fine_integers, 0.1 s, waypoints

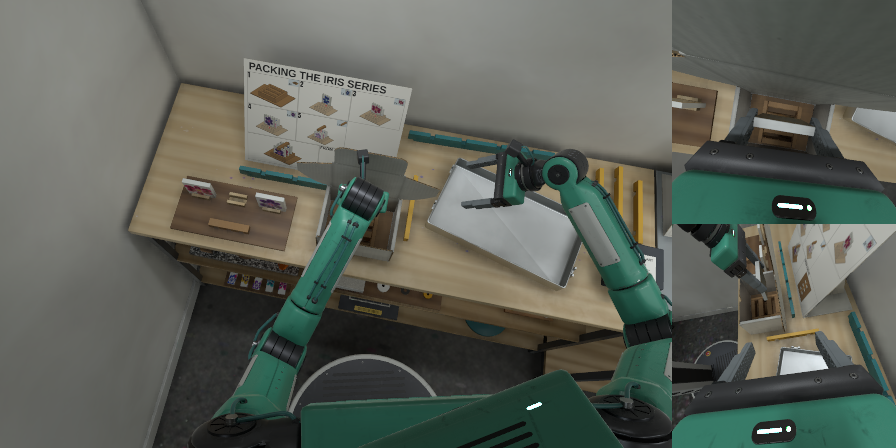R 596 -215 255, 18 69 -70, 97 -24 1, 90. L 607 25 168, 38 -8 -92, -23 -97 -1, 76. Base. Camera 163 126 1270, 33 -3 -94, -4 -100 2
59633,-21511,25477,-19966,-15621,-8417,8983,60711,2528,16843,30227,-3534,6132,7575,0,0,0

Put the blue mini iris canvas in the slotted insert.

59694,-21485,25472,-20040,-15598,-8429,8983,61297,2214,14404,30189,-3663,6146,7199,62,43,-3
